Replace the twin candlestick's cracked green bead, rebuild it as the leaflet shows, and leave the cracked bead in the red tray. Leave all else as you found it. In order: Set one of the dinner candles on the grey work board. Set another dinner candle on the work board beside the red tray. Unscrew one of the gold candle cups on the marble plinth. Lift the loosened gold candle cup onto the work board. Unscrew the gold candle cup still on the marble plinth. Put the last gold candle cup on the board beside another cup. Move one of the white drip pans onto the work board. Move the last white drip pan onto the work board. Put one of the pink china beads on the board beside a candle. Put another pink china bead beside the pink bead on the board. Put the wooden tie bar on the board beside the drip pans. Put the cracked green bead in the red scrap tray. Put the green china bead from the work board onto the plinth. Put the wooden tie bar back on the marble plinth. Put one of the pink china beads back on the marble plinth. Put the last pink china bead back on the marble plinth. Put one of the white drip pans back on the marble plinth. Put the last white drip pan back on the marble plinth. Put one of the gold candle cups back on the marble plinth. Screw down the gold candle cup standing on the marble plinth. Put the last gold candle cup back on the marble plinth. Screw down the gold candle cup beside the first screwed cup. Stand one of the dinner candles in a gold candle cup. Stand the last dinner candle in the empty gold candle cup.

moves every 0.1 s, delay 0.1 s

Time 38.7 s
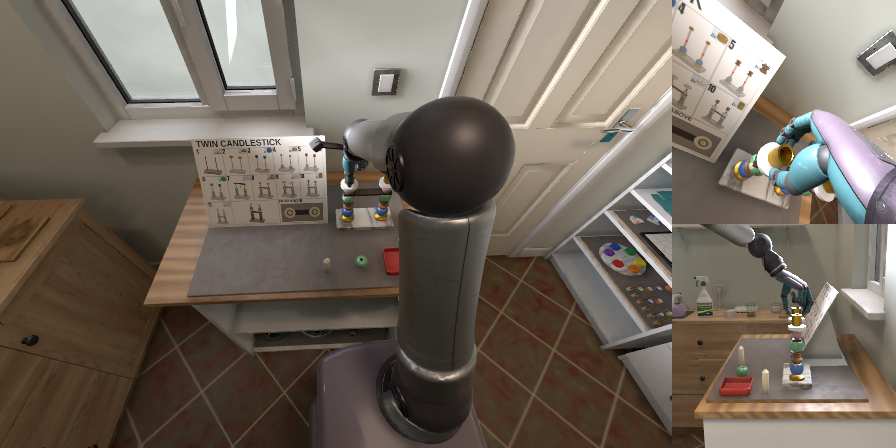C552 R510633396499600499510501599035t515522624i524572625m506572625r490541564l478540558e524536293 E496552

R501497500500554498500l501500501
R501497500500561498500r500499501
R501497500500567498500
R500497500500570498500t500504500i500496500m500497500l500499501
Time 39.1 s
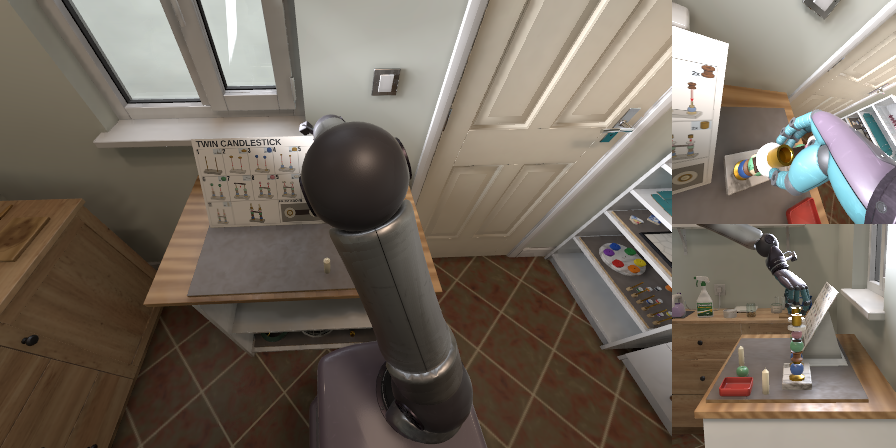C552 R510632397498600499568502573035t515522624i524572625m506572625r490540566l479540559e504542293 E496552

R500498499500570498500t500505500i500495500m500495500
R499499499499570498500t500505500i500495500
R500500498499565499500t500499500i500495500m500495500
R500500498499556499500i500495500m500495500
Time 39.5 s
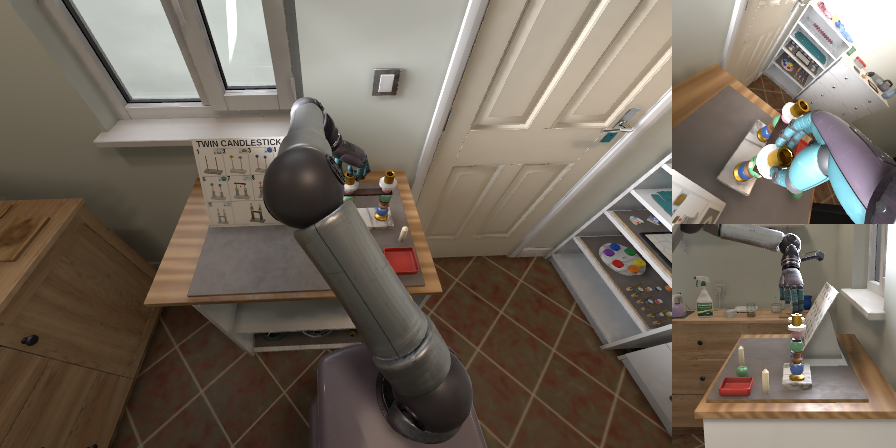C552 R511632397499600501600501499027t515525625i524567625m506567625r490540566l478539560e490557305 E496552

R500499497499526500500t501506499i500498499m500498499
R499499497498491500500t501516496i499495498m500494497r500500498l501501498
R499499497499460500500t502524493i498492497m500491496r500500497
R500499497499442500500i498490497m499489496r500500497l501501497
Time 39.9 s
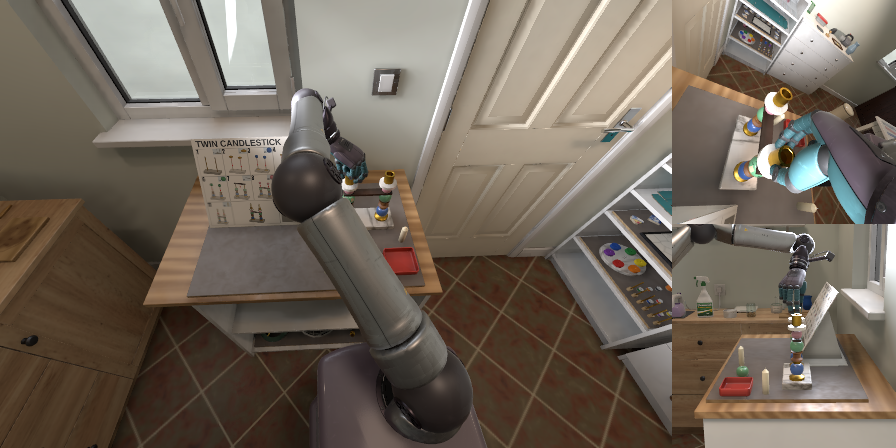C552 R510632397500600500597500476023t516527624i524564625m506566625r490540565l479539559e490566314 E496552

R501498498500433500500i499489497r500500497
R501498498500430499500t499520494r500500497l501500498
R501499497500429499500m500490496r500500497l500500498
R501499497500430499500t498521493i498491497r500500497l500500498
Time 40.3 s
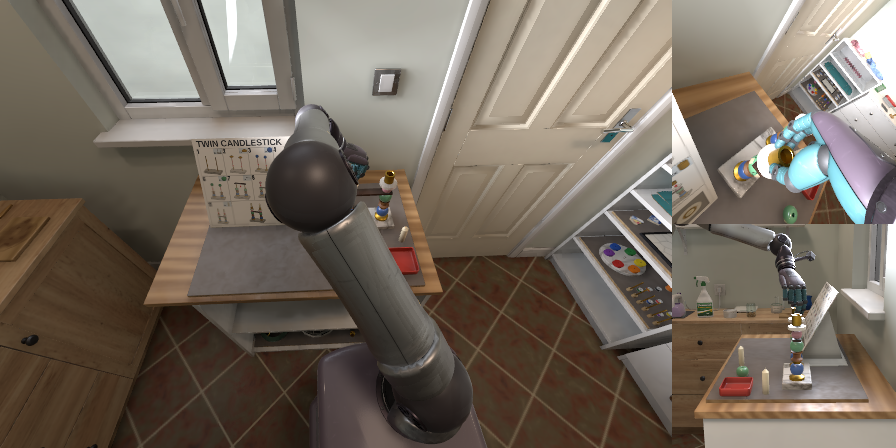C552 R510632397499600500587501550021t517528624i524563625m505565625r490540561l479540556e494551299 E496552

R502499497500435500500
R502499498501442500500r500501497l500501498
R502499498501448500500
R503499498501452500500
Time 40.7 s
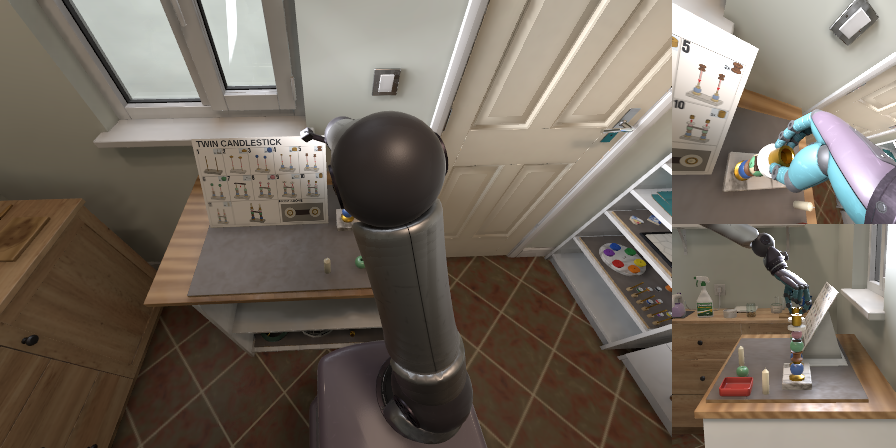C552 R510632397499600499530501595021t517528624i524563625m505566625r490540558l478541553e511539292 E496552

R503499499501456500500t497520493r500501499l500501498
R503499499501458500500
R503499499501458500500
R503499500501455500500r500501499
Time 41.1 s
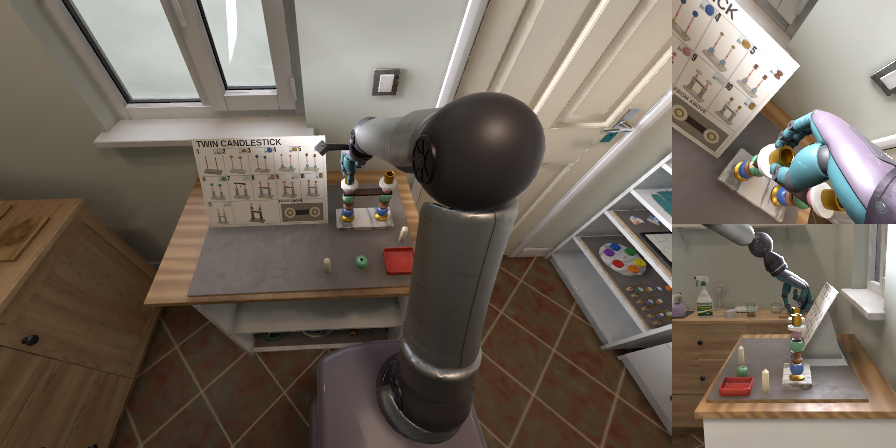C552 R510632397500600499479501598021t516528624i524563625m505566625r490541557l478542551e530536295 E496552

R503499500501452501500
R503498501501445501500
R503498501501438501500
R503498501501433502500t497521493r499501500
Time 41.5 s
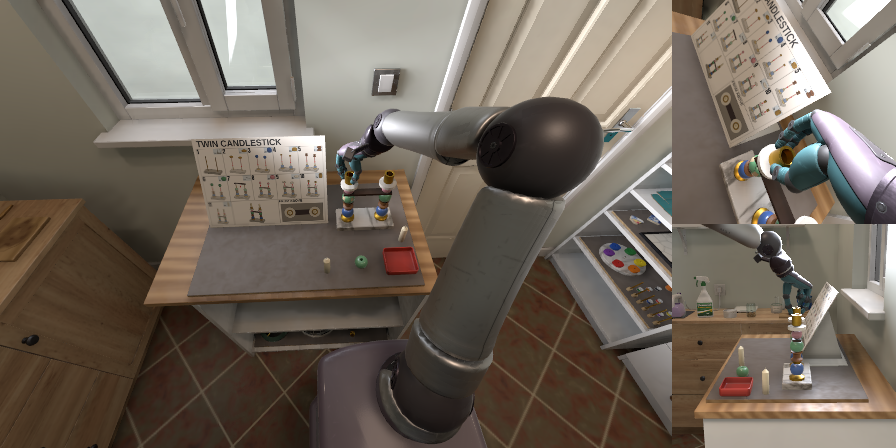C552 R509632396501600499428502570021t516528624i523563625m505565625r490542556l478542551e549541302 E496552

R503498501500430502500
R502498501500429502500
R502498501500429501500
R501498501500433501500
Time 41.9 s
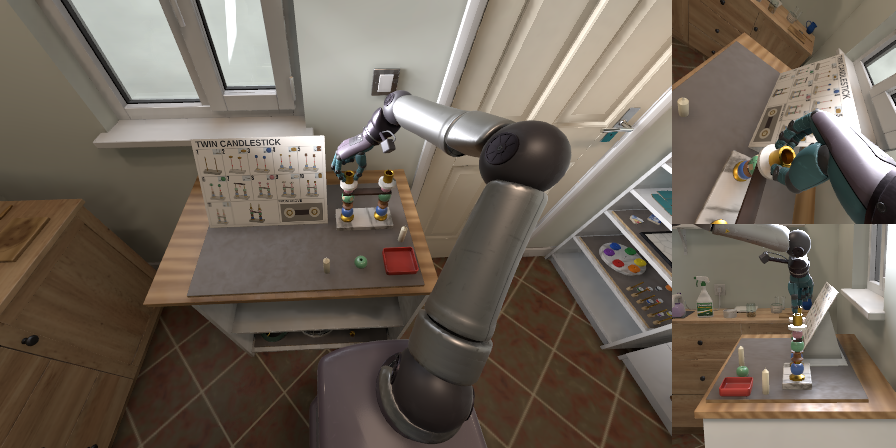C552 R510632396501600500400501495022t515528624i523563625m506566625r490543556l478542551e561556317 E496552

R501499500500440501500t497520494i499492498m500491497
R500499499500466500500t499510498i500496499m500495499
R499499499500501500500t500499500i499500500m500500499
R499499499500534500500t500498500i499502500m500502500
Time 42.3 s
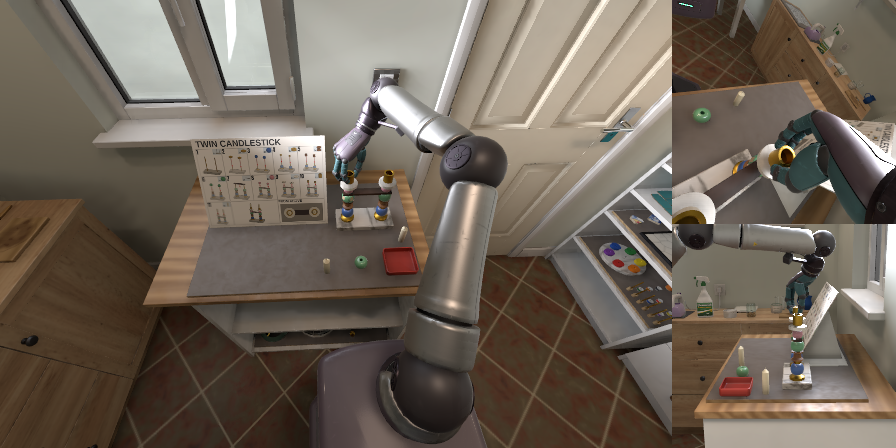C552 R510632396500600500419500441023t515527624i524563625m506566625r490543556l478542551e556571332 E496552

R500499500500554500500t499496500i500504500m500504500
R501499500500565500500i500503499m500505500
R501499499500569500500m500503500
R501499498501570500500i500503500r500499501l500499501
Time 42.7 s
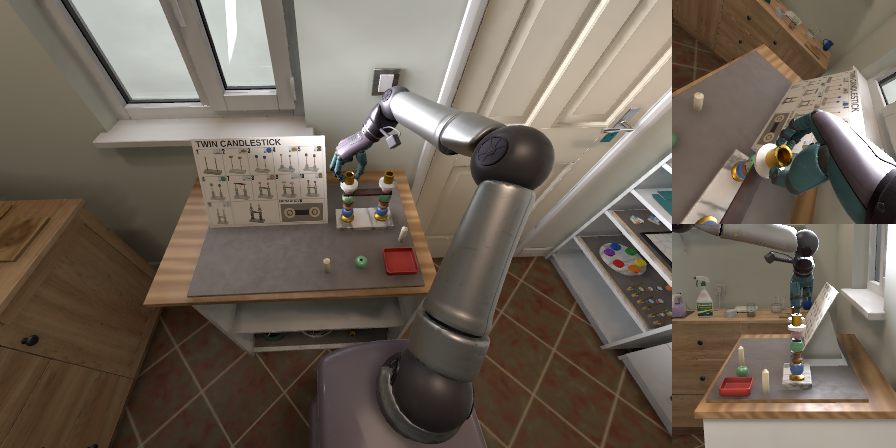C552 R509632397501600500400501499031t515523624i524567625m506570625r490543556l478542551e561560321 E496552

R502500498501570500500t500499500r500498502
R502500499501566500500i500502501r500499504l500499501
R502500499501560500500i500502501m500501501r500499504l501499505
R501499499501554500500l501499505
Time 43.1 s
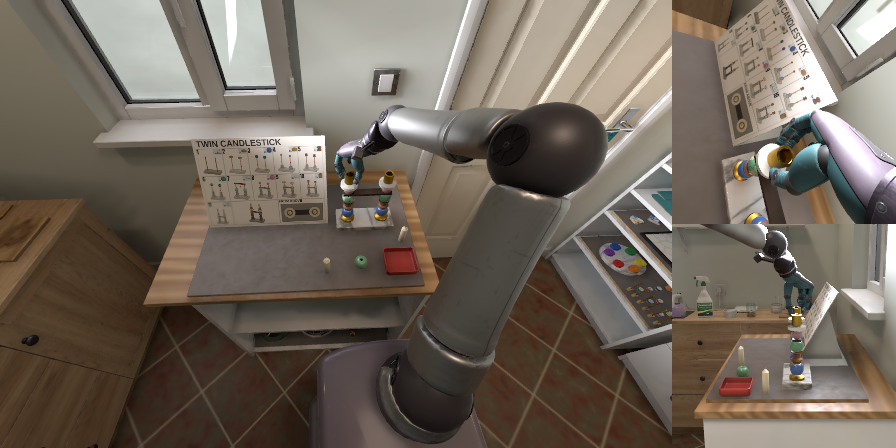C552 R510632397501600499430502572034t515522624i524570625m506571625r490541559l478541552e554543304 E496552

R501498499501548500500i500501500r500500502l501499503
R501497500502544500500m501500500r500500502l500500502
R501497500502541499500r500500502
R500498499501541499500r500500502l500500502
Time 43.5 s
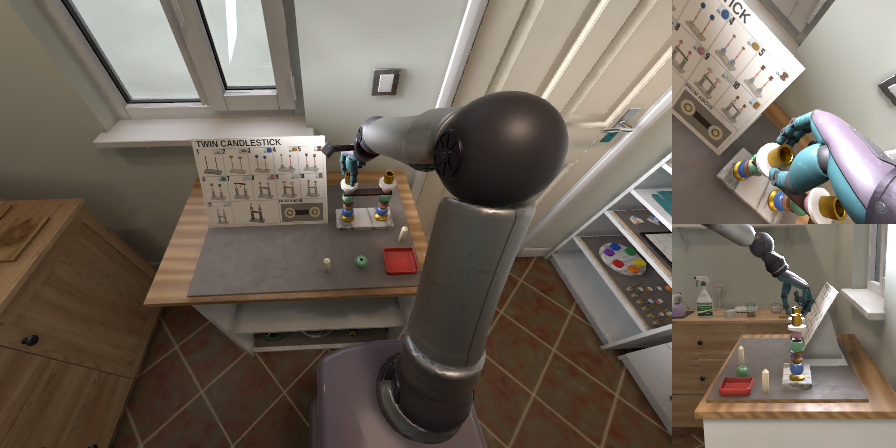C552 R510632397500600499480501598035t515522624i524572625m506572626r490541562l478540557e535537296 E496552

R500498499500544499500r500500502
R501498500500546499500r500500502
R501497500501551498500r500500502l501500501
R501497500501558498500
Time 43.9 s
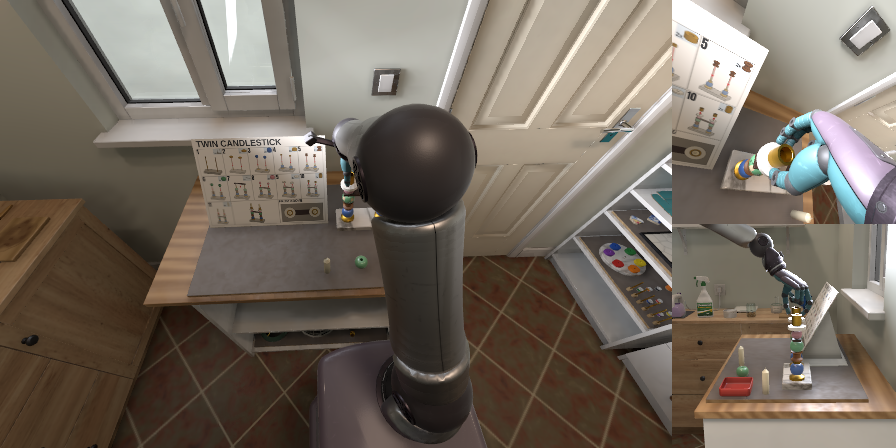C552 R510632397498600499532502595035t515522624i524572625m507572626r490541565l478539559e516538292 E496552

R501497500501565498500
R501497500500569498500
R501498499500570498500t500505500i500495500m500494500
R500499499499570498500
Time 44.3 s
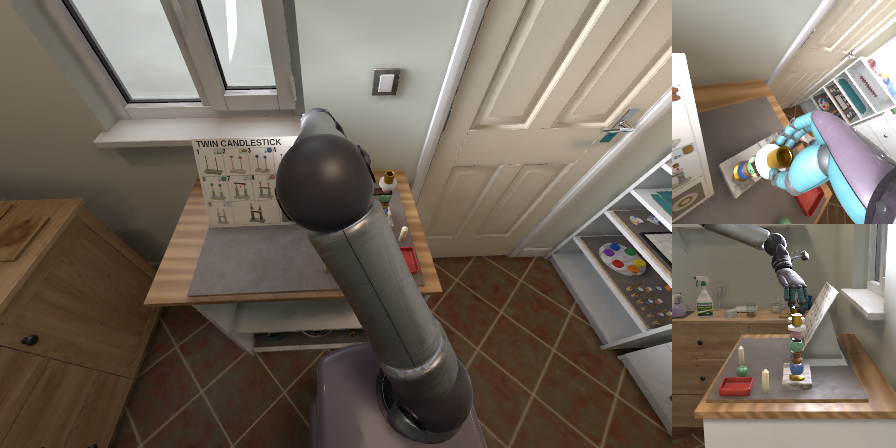C552 R511632397499600500588501547035t515522624i524571625m507572626r490541566l479539559e497547297 E496552

R500500498499567499500t500505500i500495500m500494500
R500500498499561499500t500499500i500495500m500496500
R500500498499547500500t501507498i500497499m499496498r500500499
R500499498498528500500t502516496i499494498m499492496r500500497l500500497
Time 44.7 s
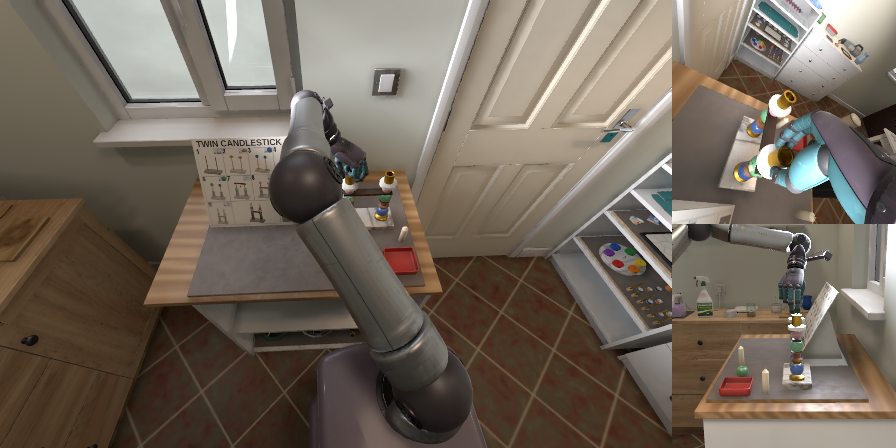C552 R511632397500600501596500472026t515525625i524565625m507567626r490541566l479539559e490563312 E496552

Rt502523493i498492497m499488495
R500499497499504500500t502518495m500490496r500500497l501500497
Rt501514496i499493498r500500497l501501498
Rt500516496i499492498m500489496l501501498
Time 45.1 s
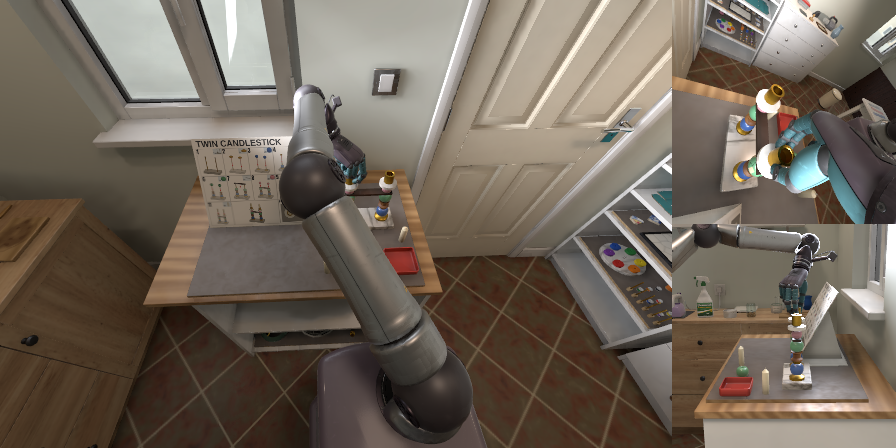C552 R510632397500600500590500456023t516528624i523564625m506566625r490541562l479540556e491569318 E496552

R500499498500498500500t500519494i499491497m499488495r500500497l500500498
R500499497500485500500t500521493i499490497l500500498
R500499497500468500500r500501497l500500498
R500498496500450500500l500501498
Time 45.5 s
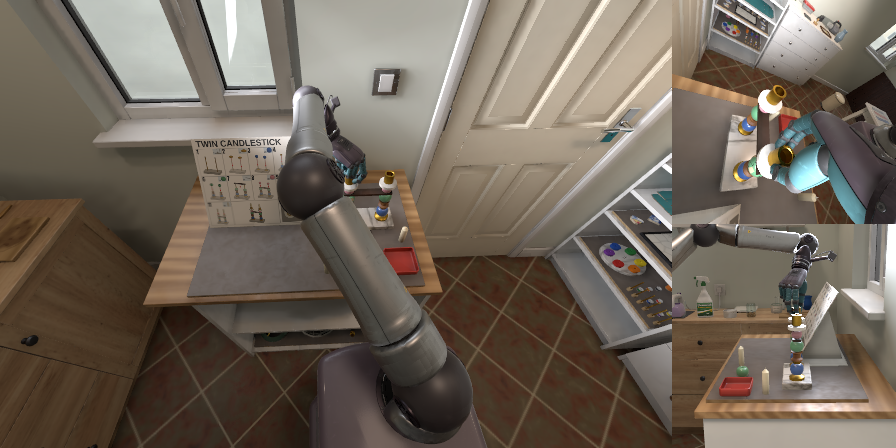C552 R510632396500600500593500464022t516528624i524564625m506566625r490541559l479540553e491568317 E496552

R500498497500439500500
R501498497500432500500t499520494r500501498l500501499
R501499497500430499500
R501499497500429499500
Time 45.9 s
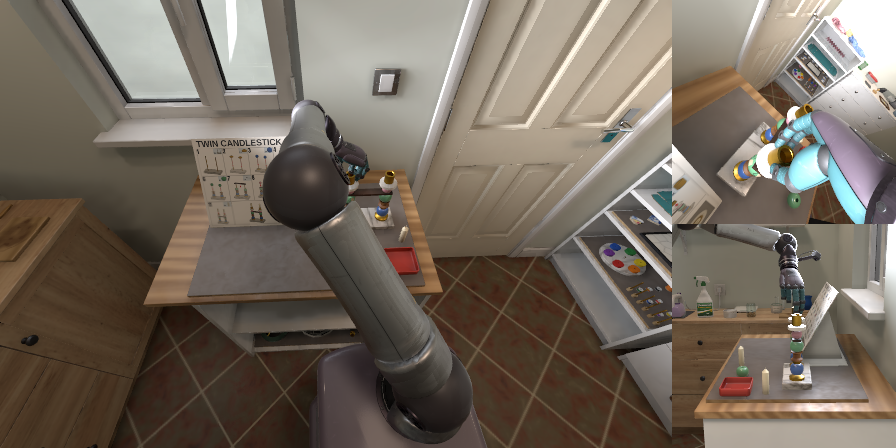C552 R510632397499600500595501532022t516528624i524564625m506566625r490542557l478541552e491554302 E496552

R501499497500429499500
R501499497500435500500
R501499497501442500500
R501499497501448500500t498520493m500488496r500501499
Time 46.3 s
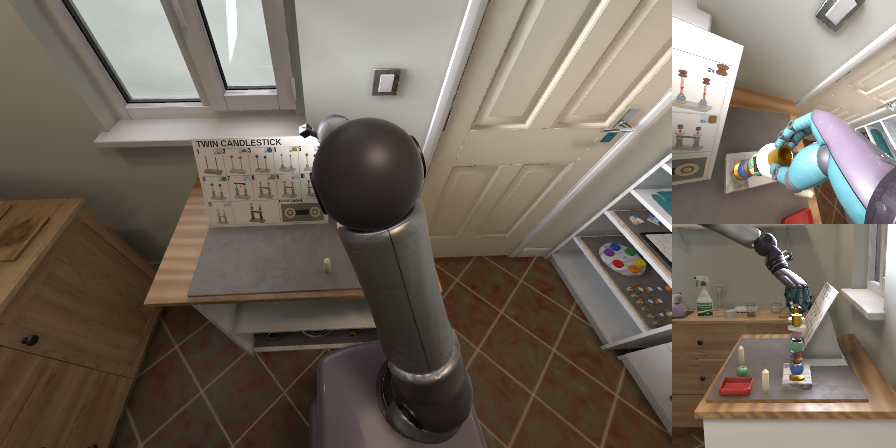C552 R510632397499600499543502590022t516528624i524564625m506566625r490542556l478541551e507541292 E496552

R502499497501453500500
R502499498501456500500
R502499498501458500500
R502499498501457500500
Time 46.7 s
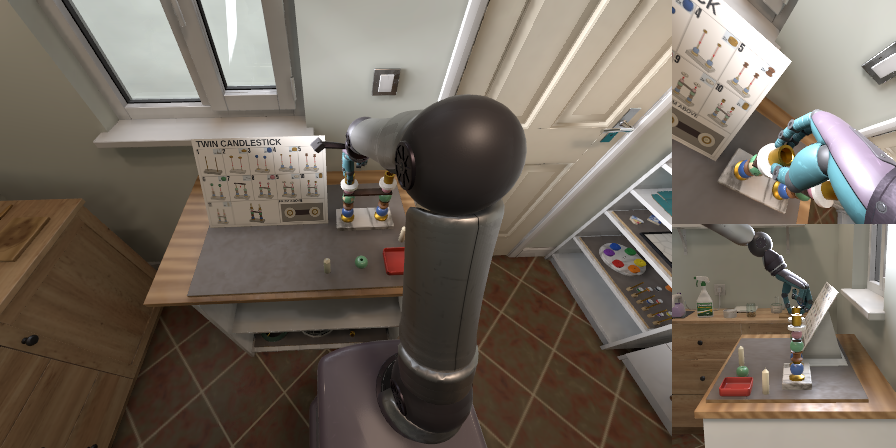C552 R510632396500600499490501599022t515528624i524564625m506566626r490543556l478541551e526536293 E496552

R502499499501454500500
R502499499501451501500
R502499499501445501500
R502498500501438502500
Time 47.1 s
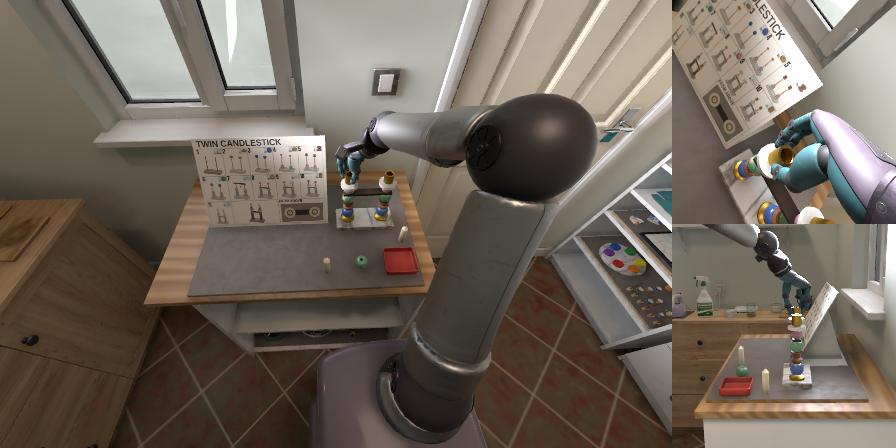C552 R510632396501600499440501580022t515528624i524563625m506566626r490543556l478541551e545539299 E496552

R501498500501432502500
R501498500500429502500
R501498500501429501500
R501498500501429501500
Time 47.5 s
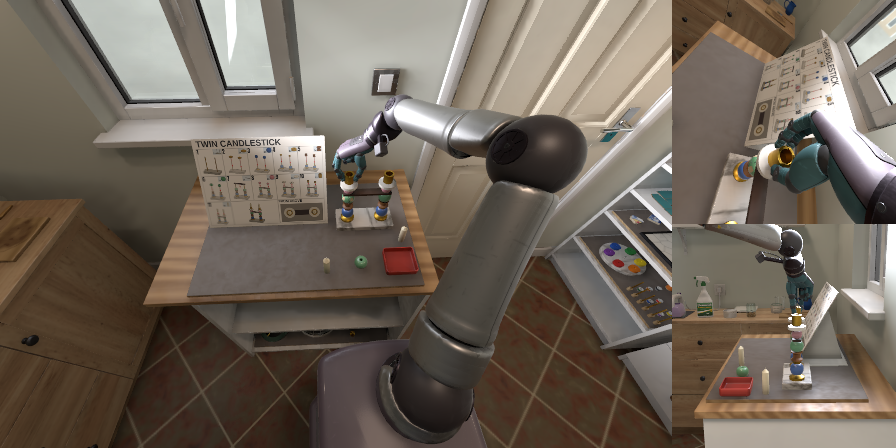C552 R509632396500600500401501514022t515527624i524563625m506565625r490543556l478541551e560551313 E496552

R501498500500434501500t498521494m500489496
R500499500500441500500t498519494i498493498m500490496
R500499500500469500500t499509498i499497499m500495498
R499499499500504500500t500499500i500501500m499500500
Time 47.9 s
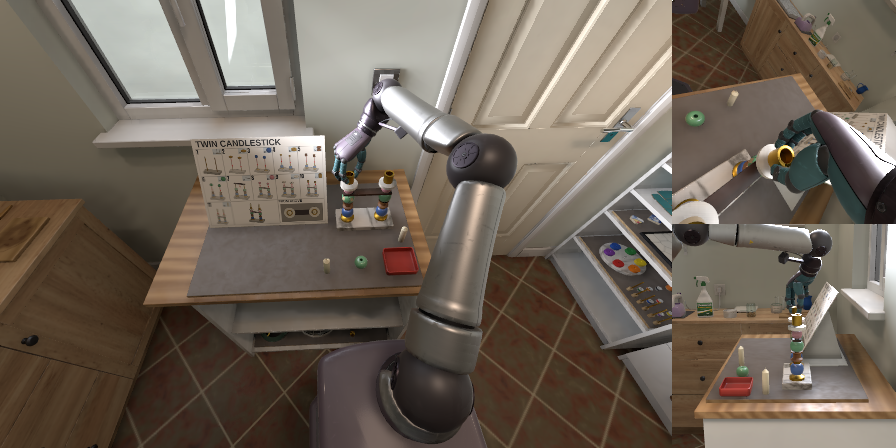C552 R510632396500600500418500443022t515527624i524563625m506565626r490543556l478541551e557568330 E496552

R499498499500536500500t500497500i500502500m500503500
R499498499500556500500t499496500i500504500m500504500
R500499499500566500500t500496500i500506500m500506500r500499502l500499502
R501500498500569500500m500504500r500498506l500499503
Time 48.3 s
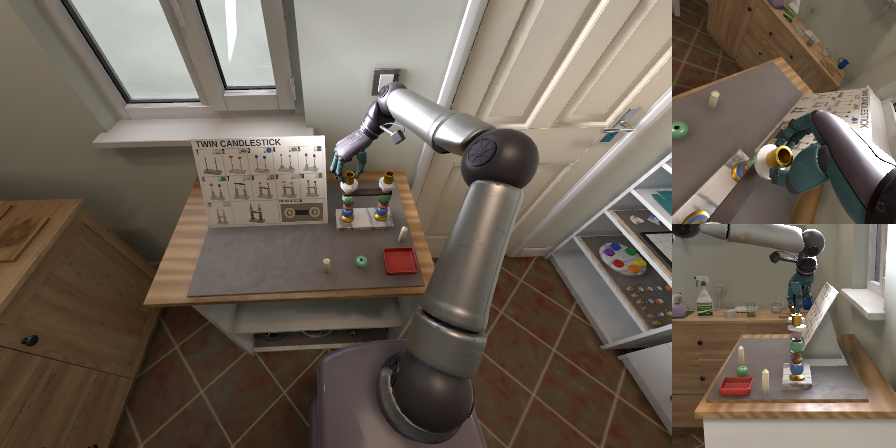C552 R510631396500600500402500480030t515523624i524567625m506569626r490543556l478541551e560563325 E496552

R501500499501570500500t500499500r500499505
R502500499501570500500r500499503l501498504
R502500499501566500500i499501500r500500502
R501500498501559500500r500500502l501499503
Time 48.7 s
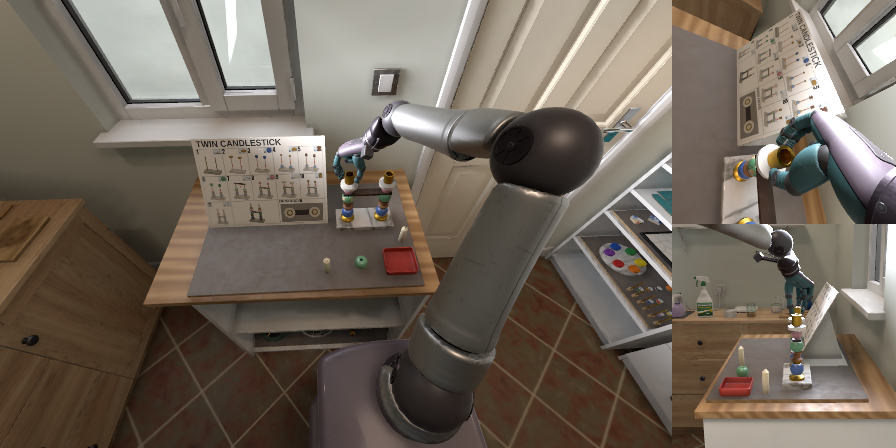C552 R510632396501600499419501559035t515521624i524571625m506572626r490541561l478539556e557546307 E496552

R501499499501553500500r500500502
R501498499502548500500r500500502l500500502
R501497499502544499500r500500502
R500497499501541499500r500500502
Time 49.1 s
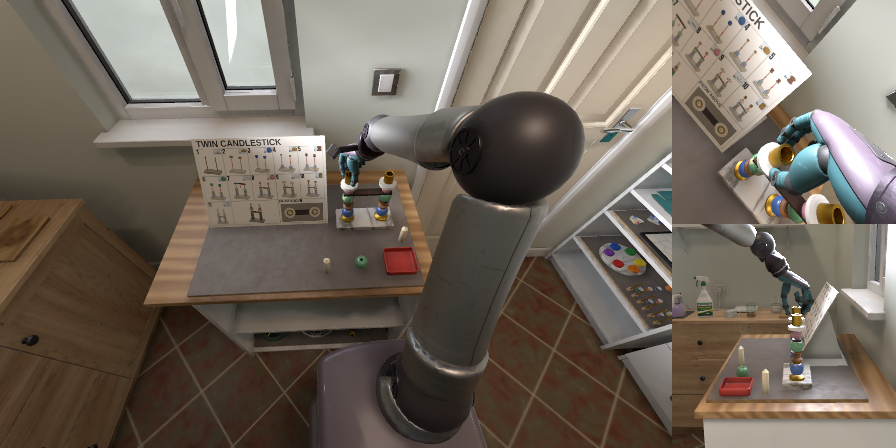C552 R510632396500600499470501595035t515521624i523572625m506572626r490541564l479539558e539537297 E496552

R500497500501541499500l500500501
R500498500501544499500r500499501
R501498500501546499500
R501497500501551498500
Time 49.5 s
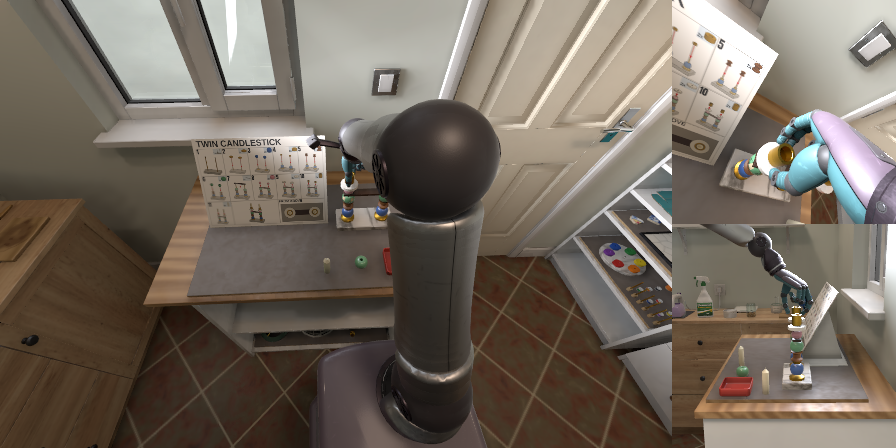C552 R510632396499600499520501598035t515521624i523572625m506572626r490540566l478539559e520537292 E496552

R501497500500559498500
R501498500500565498500
R500498499500569498500
R500498499500570498500t500505500i500491500m501494499
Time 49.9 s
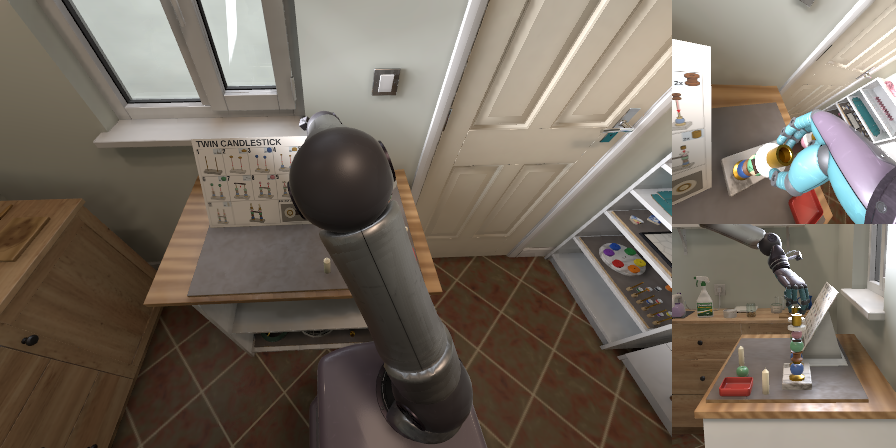C552 R510632397499600500578501562035t515521624i523572625m506572626r490540566l478539560e501544294 E496552

R500499498500570498500
R500500498499566499500i500496500m500495500
R500500498499560499500t500499500i500501500m500496500
R500500497499536500500t501507498i500497499m500497499l501501499
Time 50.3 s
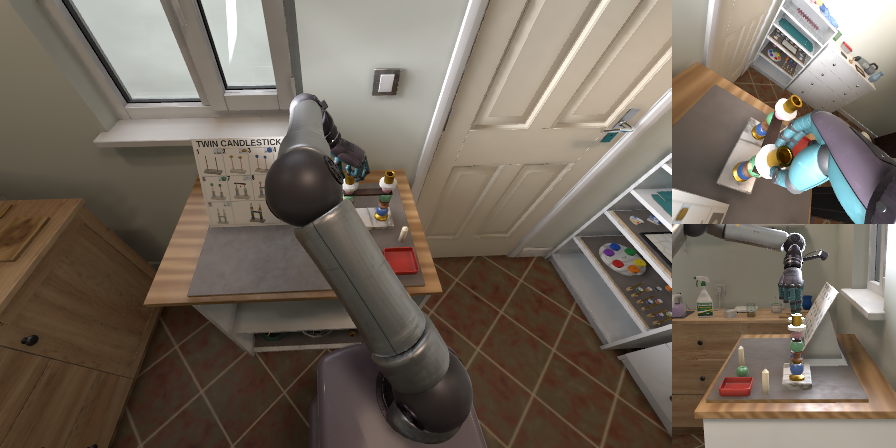C552 R511631397500600501599500486026t515525624i524566625m506567625r490540566l478539560e490560308 E496552

R500499497499502500500t501515496i499492498m500493497r500500497l501501498
R500499498499469500500t502522494i499489497m499490496l501500497
R500498498499446500500t501514496i499493498m499494497r500500497l500500497
R501498498500435500500t500515496i499492498m499493497r500500497
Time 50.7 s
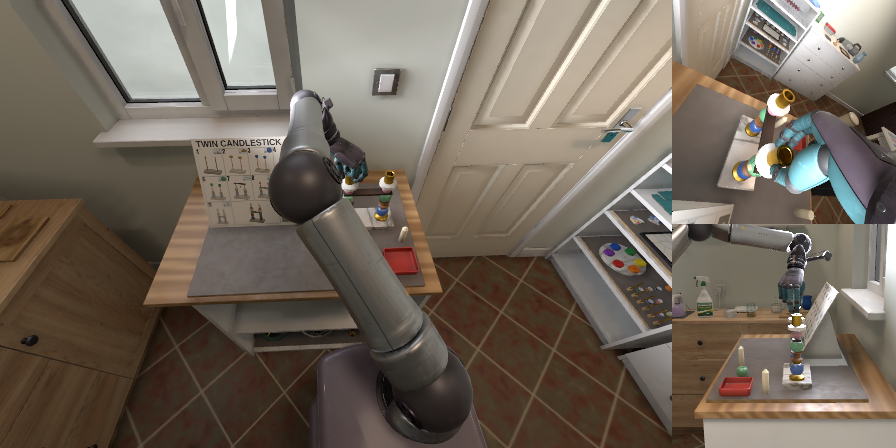C552 R510631396500600500599500486023t516527624i524565625m506565625r490540563l479539557e490563312 E496552

R501499498500430500500t500517495i498490497m500492497r500500497l500500498
R500499498500429499500t500520494i498489497m500491497r500500497l501501498
R500499498500429499500r500500497l501501498
R500499498501433499500t500521494i498488497m500490497l500501498
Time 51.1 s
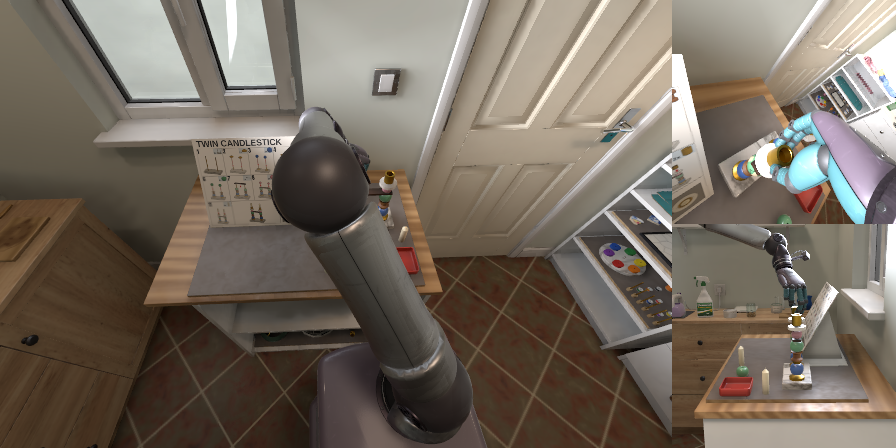C552 R510631397499600499579501562022t516527624i524565625m506565625r491540560l479540554e496548297 E496552

R500499497501439500500r499501498l500500498
R501499497501446500500
R501499498501451500500t500520494m500490496r500501499l500501498
R501499498501454500500
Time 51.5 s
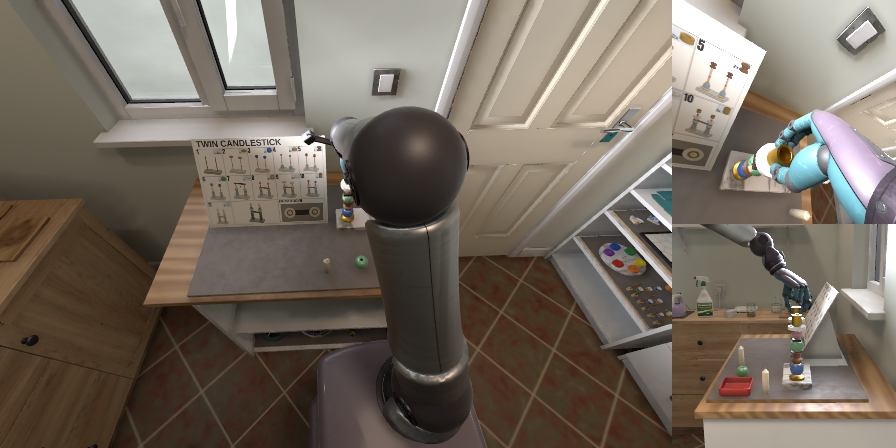C552 R510631396500600499520501598022t516528624i524565626m506566625r490541558l479540552e514538292 E496552

R501499498501456500500r500501499
R501499498500457500500
R501499498500455500500
R501499499500452501500t500519494r499501499
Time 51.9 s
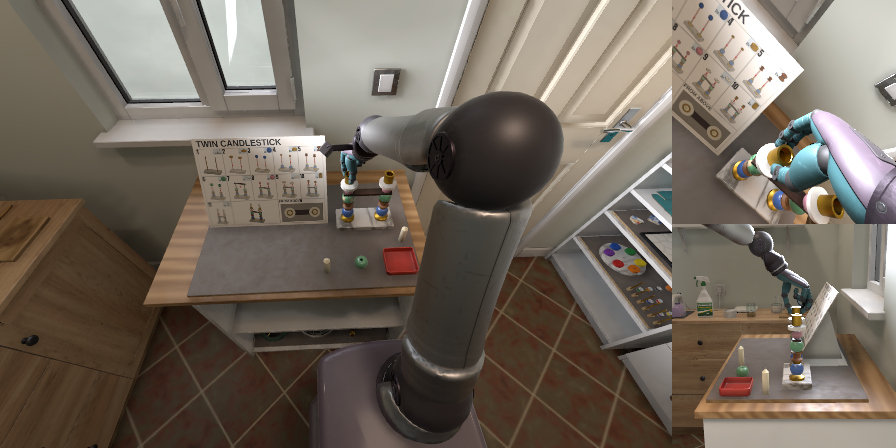C552 R510631396501600499469501595022t515528624i524565626m506566625r490542557l478541551e533536295 E496552

R501499499501446501500
R500499499501439502500
R500498499500434502500
R501498499500431502500
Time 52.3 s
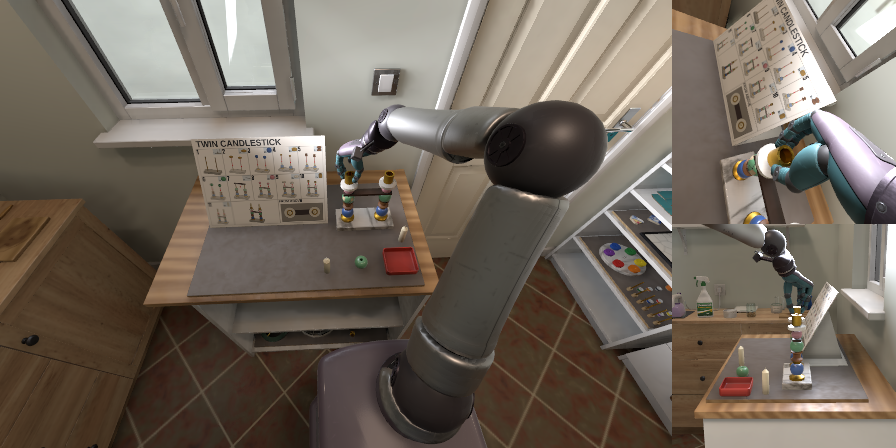C552 R510631396501600500418501557022t514527624i523564625m506565625r490542556l478541551e552542303 E496552

R501498499500430501500
R501498499500429501500
R501498499500432501500
R501497499500439501500
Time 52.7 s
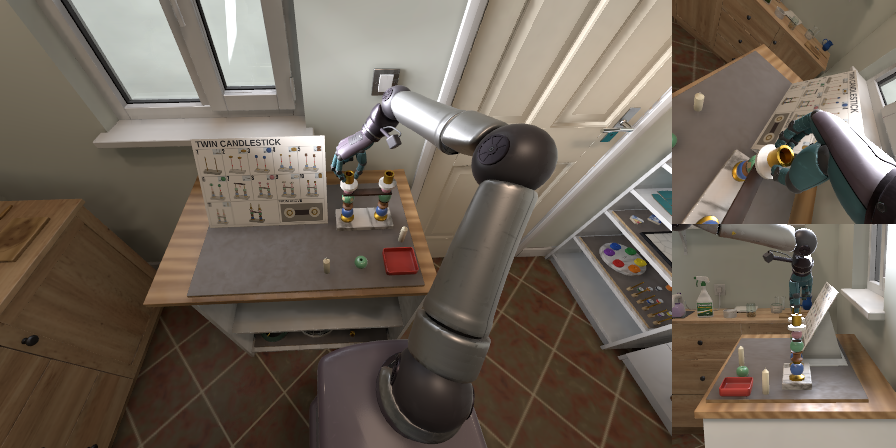C552 R510631396500600500402501478022t514527624i523564625m506565625r490542556l478541551e561559320 E496552

R500497499499453500500
R500497499499471500500
hold
Rt502521493r500501500
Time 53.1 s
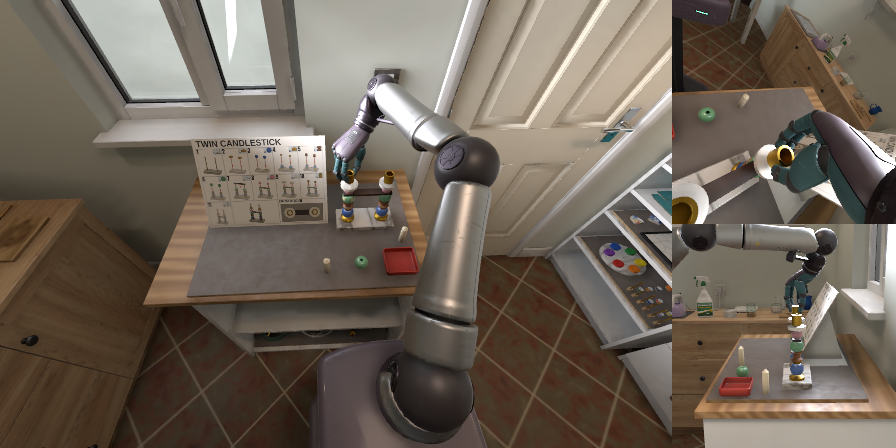C552 R510630396500600500425500433022t514527624i524564625m506565625r490542556l478541551e554572333 E496552

hold
hold
R500497499
R500494499
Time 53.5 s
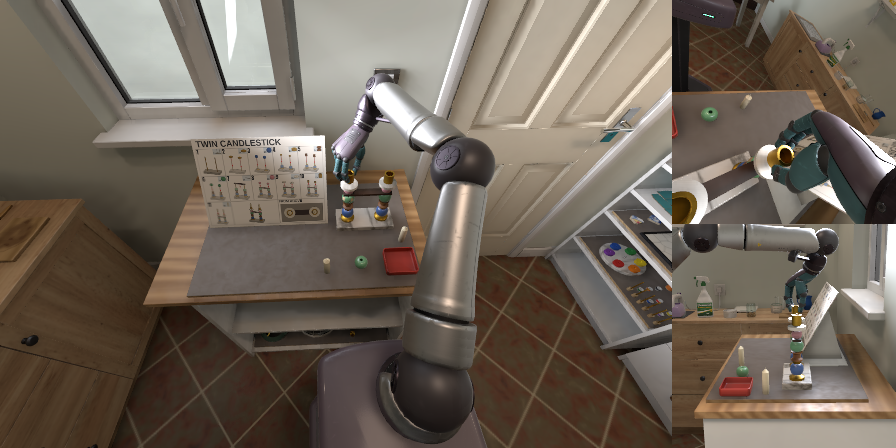C552 R510630396500600500427499432022t514527624i524564625m506565625r490543556l478541551e553573334 E496552

R500488499
R498483498
R487483494501502500500t502517495i499490497m500492497
R473487490501503500500t502514496i499491497m500493497
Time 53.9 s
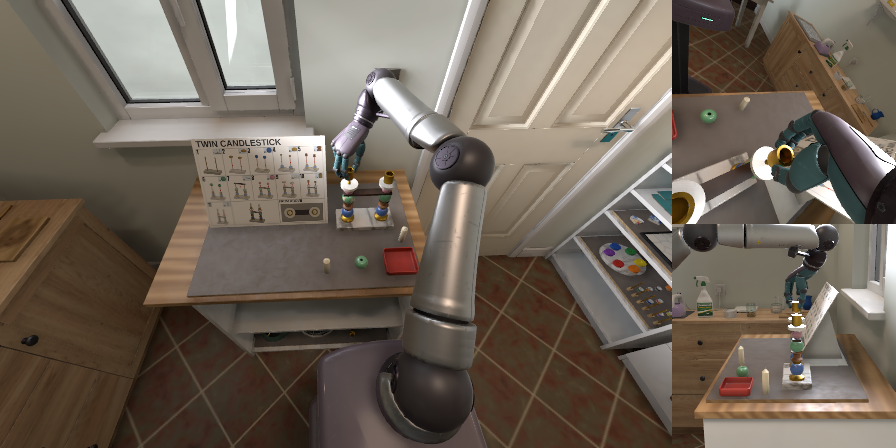C552 R509627396500600500427500432022t514527624i524564625m506565625r490543556l478541551e552572333 E496552

R456500484500506500500t503516496i498490497m500492497
R443515481500509500500t503519495m500491497
R437528479500512500500t503522493i498489496
R435534478500513500500
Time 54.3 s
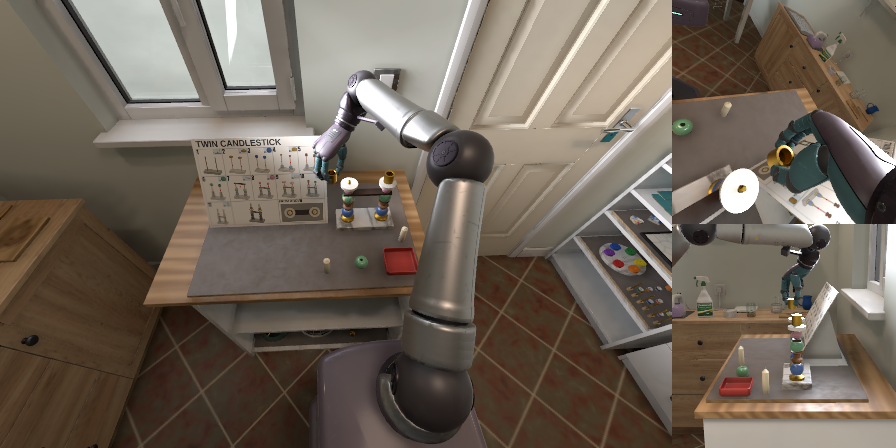C552 R494628391500600500422500438023t515527624i523564625m506565625r490543556l478541551e549568332 E496552

R436537478500514500500i498488496
R437539479500514501500m499490496
R438541479501515501500
R439542480501515501500
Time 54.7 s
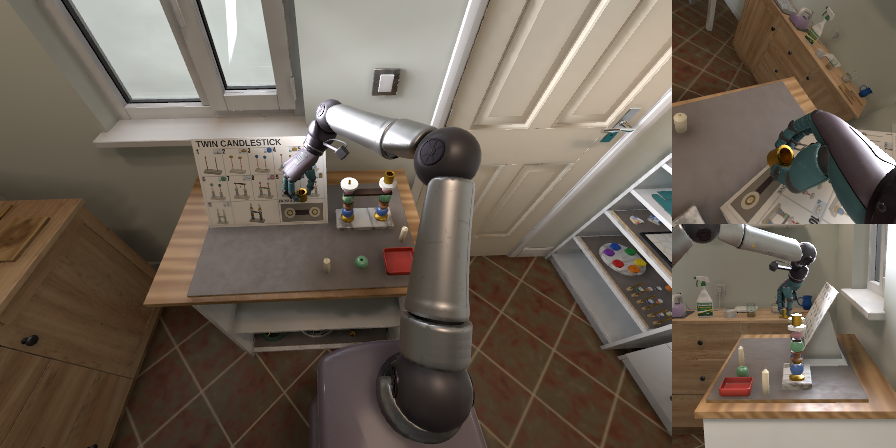C552 R472641384500600499413500451022t515527624i523564625m506565625r490543556l478541551e544566331 E496552

R440544480501515500500
R442545480500514500500
R443547481500513501500
R446550482500512501500
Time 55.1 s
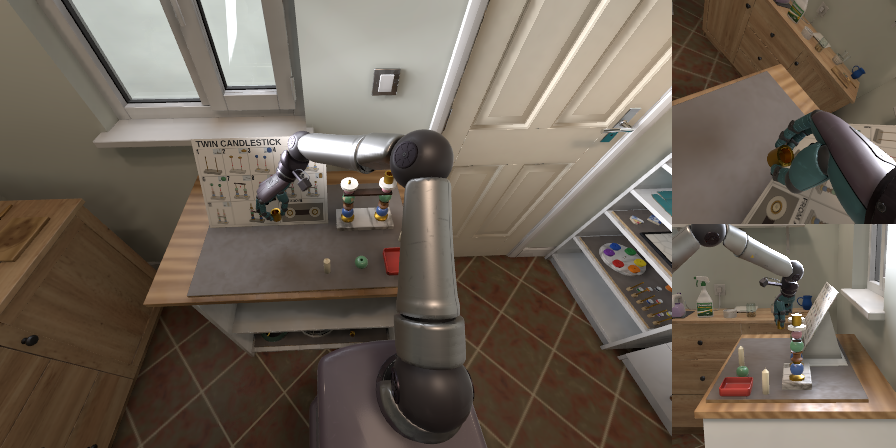C552 R451656378501600499406500467022t515527624i523564625m506565625r490543556l478541551e535569333 E496552

R455550484501510501500
R465548487501507500500t502521494
R480538492
R491527497
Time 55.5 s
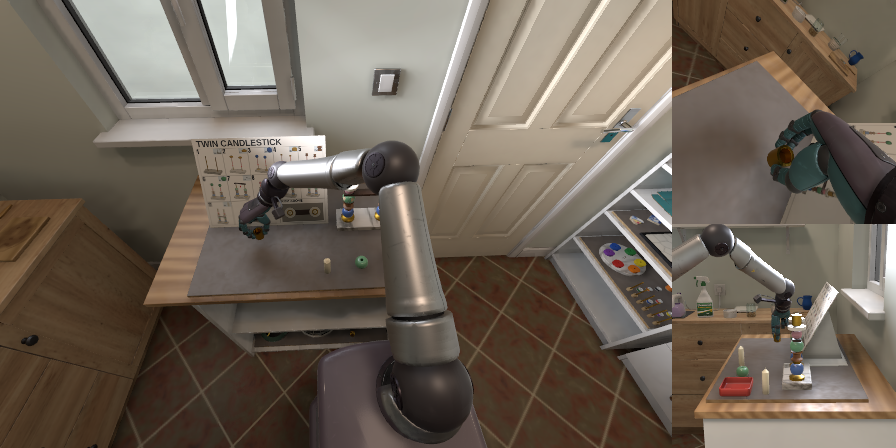C552 R436673373500600499403500477022t515527624i523564625m506565625r490543556l478541551e524576337 E496552

R499515499
R501508499
R501503499
hold
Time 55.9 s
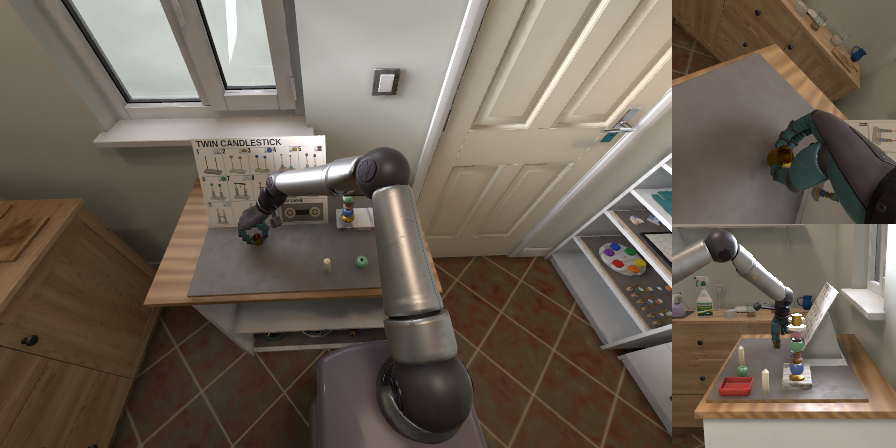C552 R434679373500600500402500478022t515527624i523564625m506565625r490543556l478541551e522580339 E496552

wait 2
R501496499t500511497i499494498m500495498
R501492499t501500500i500499500m500499500
R501484499t500498500i500502500m500502500
R502476499t500496500i500504500m500504500
